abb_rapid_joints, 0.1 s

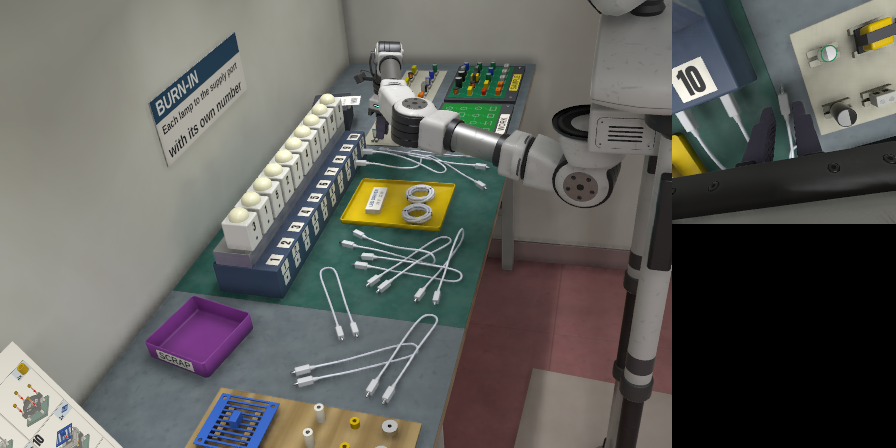R joints 8 97 92 63 92 87 115, 777 -418 62, 17 -2 -98, -11 -99 0, 20. Torso joints 562. Base. Camera 209 1192 926, 35 -75 -56, -93 -34 -13
MoveAbsJ [7.9,97.2,91.5,63.3,92.1,87.5,115.0], vmax, fine, tool0;
g_MoveTo 19.8;
Set_torso [561.6];
Set_base [0.0,0.0,0.0];

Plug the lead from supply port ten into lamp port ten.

MoveAbsJ [7.7,97.2,91.5,63.7,92.1,87.4,114.8], vmax, fine, tool0;
